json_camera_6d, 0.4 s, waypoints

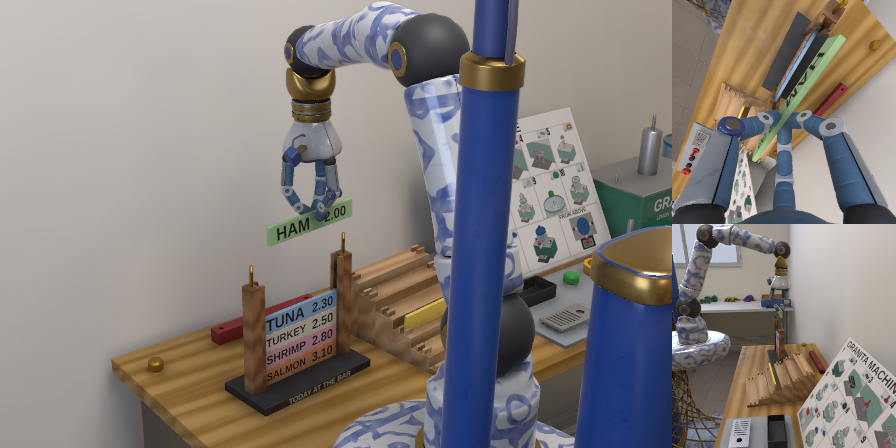R -34 -21 1565, 2 93 36, -68 -25 69, 3, tips 0 -13 146, 7 5 144, -7 4 144. Base. Camera 865, 1 -92 -38
{"arm": {"position": [-0.034, -0.021, 1.565], "rotation": [-0.732, 0.255, -0.631, -0.681, -0.249, 0.689], "gripper": 0.003, "thumb": [0.000, -0.013, 0.146], "index": [0.007, 0.005, 0.144], "middle": [-0.007, 0.004, 0.144]}, "base": [0.000, 0.000, 0.000]}

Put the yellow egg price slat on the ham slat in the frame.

{"arm": {"position": [-0.051, 0.003, 1.555], "rotation": [-0.733, 0.249, -0.633, -0.680, -0.232, 0.695], "gripper": 0.000, "thumb": [0.000, 0.001, 0.138], "index": [0.003, -0.003, 0.141], "middle": [-0.001, -0.005, 0.139]}, "base": [0.000, 0.000, 0.000]}
